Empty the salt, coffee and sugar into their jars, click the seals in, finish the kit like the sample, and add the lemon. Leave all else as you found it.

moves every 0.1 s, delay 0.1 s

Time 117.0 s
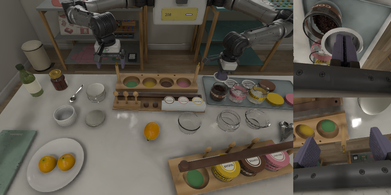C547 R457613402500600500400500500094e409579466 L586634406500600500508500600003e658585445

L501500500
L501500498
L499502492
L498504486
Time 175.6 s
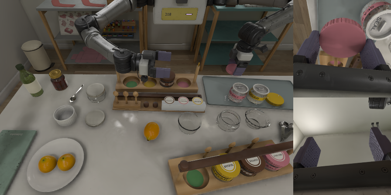C547 R519596382599500488512500599094e424595452 L604629415500600499494499400077e672566458

L512513466485500501500
L503509473485500501500
L499508478487500501500
L498507482491500501500e496501496
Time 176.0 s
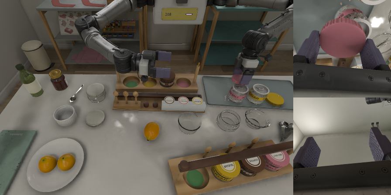C547 R519596382599500488512500599094e424595452 L608634402499598479494479402077e673570459

L499504486e495500495
L500502489
L499502492
L499501493502500500500
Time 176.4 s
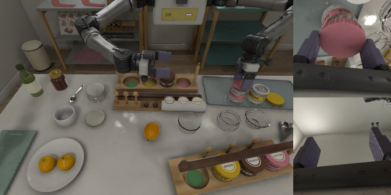C547 R519596382599500488512500599094e424595452 L608636396498596473494473404077e671571457

L499501495506500500500
L500502496509500499500
L499504496512500499500
L499504497513500499500
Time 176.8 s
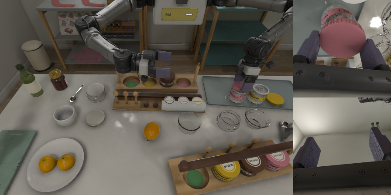C547 R519596382599500488512500599094e424595452 L607637394499599483494483402077e669571454

L500504498512500499500
L500504499509500499500
L500504500505500499500
L500504501
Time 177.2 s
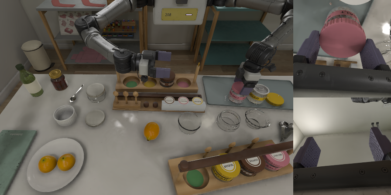C547 R519596382599500488512500599094e424595452 L607639393500600500494500400077e664572449

hold
hold
hold
hold
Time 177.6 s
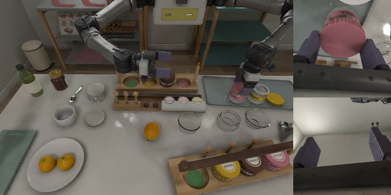C547 R519596382599500488512500599094e424595452 L607639393500600500494500400077e663572449

hold
hold
L500506503500511500500
L501508503500525500500e500500500
L501508503500539500500e500500500
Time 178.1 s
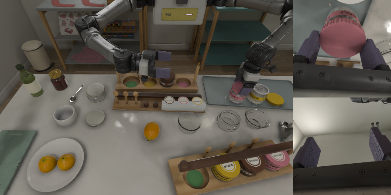C547 R519596382599500488512500599094e424595452 L607639393500600500483500402077e663572449

L501508504500548500500e501502501
L502508504500553500500e502506501
L502508504500554500500e502505501
L502508503500554500500e502503501
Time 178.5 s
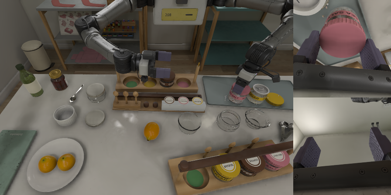C547 R519596382599500488512500599094e424595452 L607639394501600500423500436077e663572449

L502508503500555500500e501503501
L502508503501555500500
L502508503501554500500
L502507503501554500500
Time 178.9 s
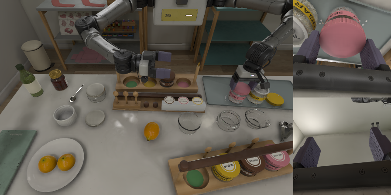C547 R520596382599500488512500599094e424596452 L608639394500600499401501512077e664572450

L502507502501554500500e501503500
L502507502501554500500
L502507502501555500500e500501500
L502507501501554500500e500503500
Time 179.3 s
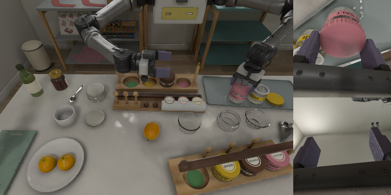C547 R520596382599500488512500599094e424594452 L608639394500600499439501579077e664573450

L501507501501554499500e499504499
L501507501501554499500e499503499
L501507501501555499500e499503499
L501507501501555500500e499503499
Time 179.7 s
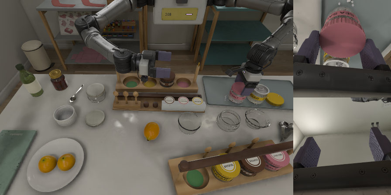C547 R520596382599500488512500599094e424595452 L608639393500600499515501599077e664573450

L500506501501554500500e499502499
L500506501501554499500e499503499
L500506501500554499500e499503499
L500506502500554499500e499502499
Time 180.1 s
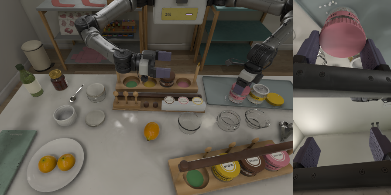C547 R520596382599500488512500599094e424595452 L608639393500600500581500558077e664573450

L499506502501555499500e499503499
L499506502501555499500e498503498
L499506502500553499500e499503499
L500506502500543499500e499502499
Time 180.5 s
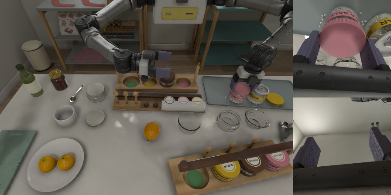C547 R520596382599500488512500599094e424594452 L608639393500600500598500482077e664574449

L500505502500532499500e499502499
Re500500499 L500505502500518499500e499501499
L500505502500507499500
hold
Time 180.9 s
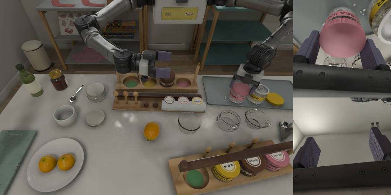C547 R520596382599500488512500599094e424594452 L607640393500600500584500446077e664574449

hold
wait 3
L500499501500499499500
L500491501500496499500
L498479499499484499500
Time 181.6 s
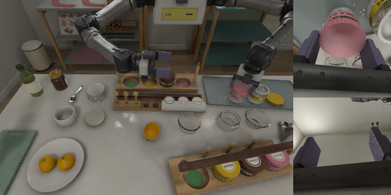C547 R519596382599500488512500599094e424594452 L607639393500600500584500446077e664574449

L496470497499469500500
L494468497500457500500e497484499
L492469499500450500500e495482498
L491469499500446500500e494481498
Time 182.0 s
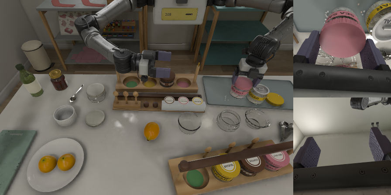C547 R519596382599500488512500599094e424594452 L606629392501600500599499485077e663569449

L490471499500446500500e494484498
L486474497500446500500e490485495
L481478497499445500500e486486492
L477480497499445500500e484484492
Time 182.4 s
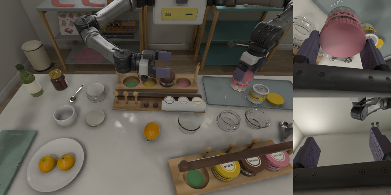C547 R520596382599500488512500599094e424594452 L601617392501600500579499561077e660562448

L477481497500446500500e482485491
L476481496500446500500e480484491
L476481496500446500500e480484492
L475481496500446500500e479483493
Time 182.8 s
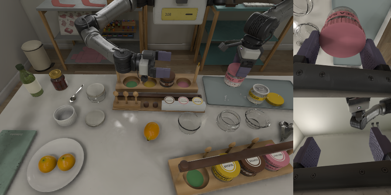C547 R519596382599500488512500599094e424594452 L591608390501600500510500600077e652555444

R501500500 L476481497500445500500e479485493
R508500501 L475481497499445500500e478483494
R517500503 L475482496499446500500e477482495
R530501505 L476481496500446500500e476482496
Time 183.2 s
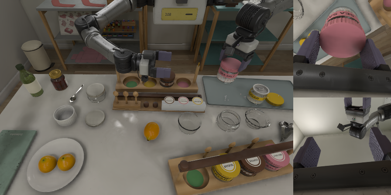C547 R521596382599500488512500599094e424594452 L580600389501600500434501575077e643548441

R540501506 L476481496500445500500e475482497
R546500506 L476481496499445500500e475482499
R547500506 L476481496499445500500e475482500
R545501504 L475481497500445500500e473482500
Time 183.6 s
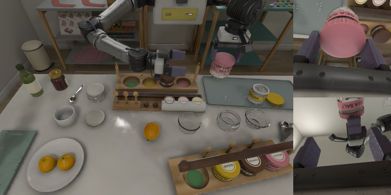C547 R537597385599500488512500599094e431595446 L570593387501600500400501503077e632540439

R541500501 L476482497500448500500e473482501
R536500498 L481485497499457500500e478486502
R531500497 L487490498499469500500e484490502
R523500498 L493494499500483501500
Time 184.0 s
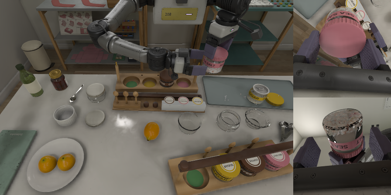C547 R555597386599500488512500599094e443596439 L560585386501600500425501434077e621533440

R515500498500500500460
R507500499500500500460
R502500499500500500460
R499500500
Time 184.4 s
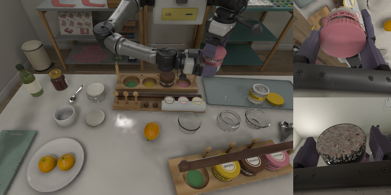C547 R562597385599500488512500599094e449596437 L558584386500600500436500423077e619532440

R499500500500500500460 L500499500500500499500
R500500500500500500460
R500500499500500500490
R500500499500500501490
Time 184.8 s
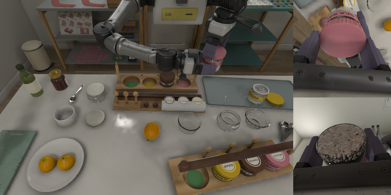C547 R562597385599500488512500599075e449596437 L558584386500600500435500424077e619532440

R500500500500500501490
hold
hold
hold
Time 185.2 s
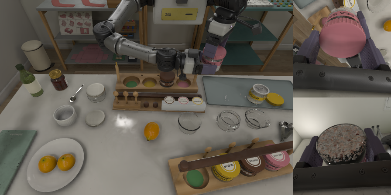C547 R562597385599500489511500599075e449596437 L558584386500600500436500424077e619532440

hold
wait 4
L500499500500511500500
L500499500500525500500
L501500501501539500500e504508497
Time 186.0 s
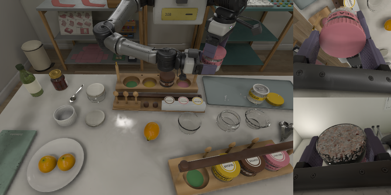C547 R562597385599500488512500599075e448596437 L558584386500600500431500428077e619532440

L501500501501549500500
L501499500500554500500e505510496
R500500499 L501499500500554500500
L501499500501554500500e503509496
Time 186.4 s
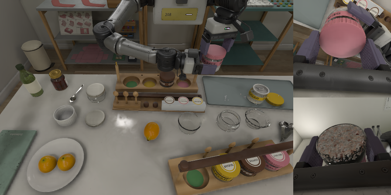C547 R562597385599500488512500599075e448596437 L558584386500600500401500487077e621536438

L502499500501554499500
L501499499500555500500
R500501500500500500500 L501499499501555500500e502509497
L501499499501554500500
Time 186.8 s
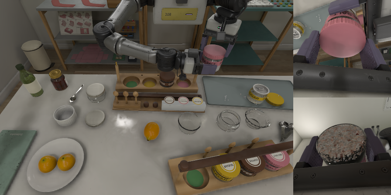C547 R562597385599500488512500599075e448596437 L559584386501600500423501563077e623541436

L501499499501554500500e501508497
L501498499501555500500
L500498499501555500500e501507498
L500499499501554500500
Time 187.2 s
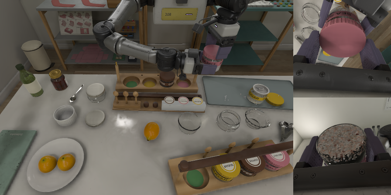C547 R562597385599500488512499599075e448595437 L559584385501600500493500600077e624545435

L499498499501554500500e500507498
L499498499502555500500
L499498499502554500500e497505498
L500499500501548500500
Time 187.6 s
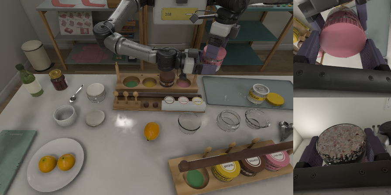C547 R562596385599500488512499599075e448596437 L559584385500600499568500574077e624548433

R500501500 L500498500501540499500
L500498500501533499500
L500498500501528499500e497500499
L500498500500523499500
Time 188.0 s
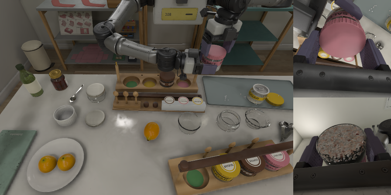C547 R562596385599499488512500599075e449596437 L559584385500600500598500520077e624551433

L500498500500520499500
L500498500500515499500
L500498500500510499500
L500498500500508499500
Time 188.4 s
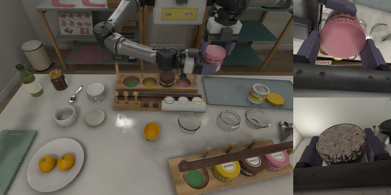C547 R562596385599500486514500599075e448596437 L559584384500600500600500494077e623552432

L500498500500508499500
R500500500500500500500 L500499500500500500500
hold
hold
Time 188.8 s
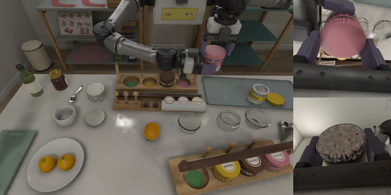C547 R562596385599500486514500599075e448596437 L558584385500600500599500488077e623552432

hold
hold
L500499500500498500500
hold
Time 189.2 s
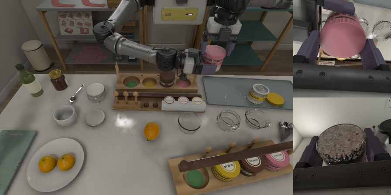C547 R562596385599500487513500599074e448596437 L558584385500600500599500489077e623552432

hold
hold
L500499499500498500500
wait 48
R500500499500502500519
hold
L500499500
hold
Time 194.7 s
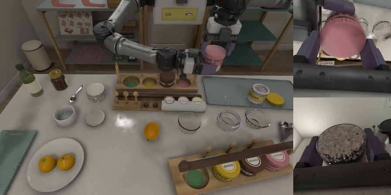C547 R562596385599500487513500599074e449596437 L558584384500600500599500489077e623552432

hold
R500500500
hold
hold
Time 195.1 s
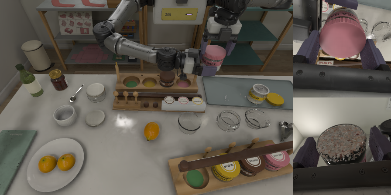C547 R562596385599500486514500599093e448596437 L558584384500600500600500491077e623552432

R497500500
R490500501500499500500 L500499500500501500500
R479500502 L499499501500499500500
R464500503500498500500 L497500504500494500500
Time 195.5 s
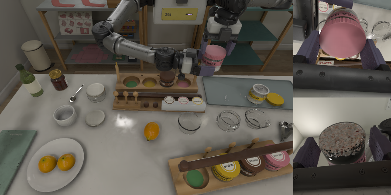C547 R559597385599500487513500599093e447596437 L559584385500600500600500490077e623552432

R453500502 L495501510500487500500
R448500499 L492501517500478500500
R448500496500499500500e470496519 L489501523500470500500e504493503
R448499493 L487502527500464500500e503490504
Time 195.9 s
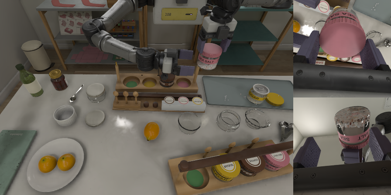C547 R539597385599500488512500599093e434596445 L556585390500600500599500516077e624552433

R453499493 L486503529500460500500e501491503
R465500495 L485503530501458501500e500491503
R479500496 L486505530501458501500e499490503
R491500498 L488508529500458500500e499491503
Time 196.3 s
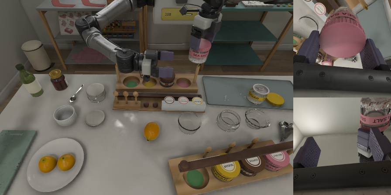C547 R521596382599500488512500599093e425595451 L549587403499600500573501569077e625548434

R498500499 L489513527500459500500e498494502
L491520524501461500500e498497501
L493525520501466500500
L496533515500475500500
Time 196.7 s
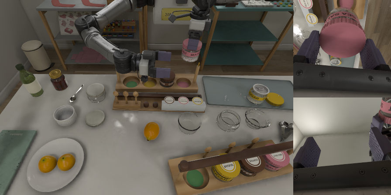C547 R520596382599500489511500599093e424595452 L545594414500600500522500598077e624545435

L498541509500484500500
L501547504500492500500e499520493
L502549501500497500500e499522493
L503547501e498525493
